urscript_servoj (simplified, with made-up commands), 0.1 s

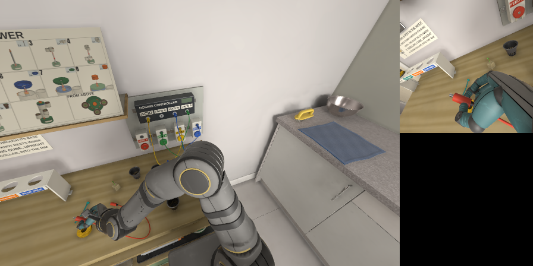R joints -18 28 42 124 29 -30 59, 346 444 183, 1 94 -33, 90 -15 -40, 2, tips 14 28 90, 16 48 91, 5 38 53. Torso joints 582. Base. Head -20 40. Camera 19 130 744, 72 -26 -64, -34 -94 0
servoj([-0.3069, 0.4890, 0.7358, 2.1572, 0.5065, -0.5291, 1.0377])
rq_move(247)
set_thumb([0.014, 0.028, 0.090])
set_index([0.016, 0.048, 0.091])
set_middle([0.005, 0.038, 0.053])
set_torso([0.582])
set_base([0.000, 0.000, 0.0000])
set_head([-0.3499, 0.6973])

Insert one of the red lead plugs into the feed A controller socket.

servoj([0.0985, 0.4216, 1.0743, 2.1593, 0.1097, -0.3512, 1.3815])
rq_move(255)
set_thumb([0.017, 0.045, 0.081])
set_index([0.019, 0.033, 0.081])
